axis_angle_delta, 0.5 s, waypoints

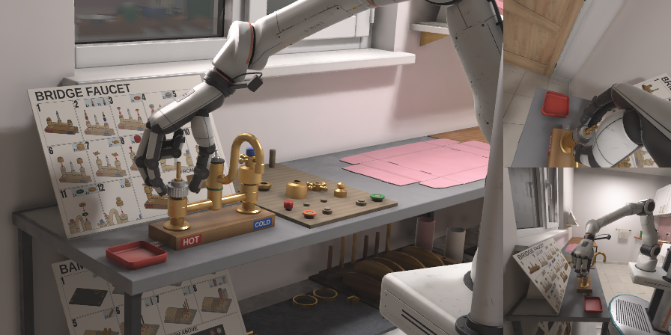R 512 435 114, -2 0 -100, 14 99 0, 42, tips 22 35 176, 34 98 178, 9 98 178, -14 58 93, -31 57 81. Base. Camera -927 921 559, 88 -39 -26, -39 -92 4

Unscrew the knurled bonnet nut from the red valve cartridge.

position: -0.1 -0.1 0.1; rotation: -0.01 -0.03 -1.00 28.6; gripper: 4.2; thumb: 0.0 0.0 0.0; index: 0.0 0.0 0.0; middle: 0.0 0.0 0.0; ring: 0.0 0.0 0.1; little: 0.0 -0.1 0.3
base: 0.0 0.0 0.0
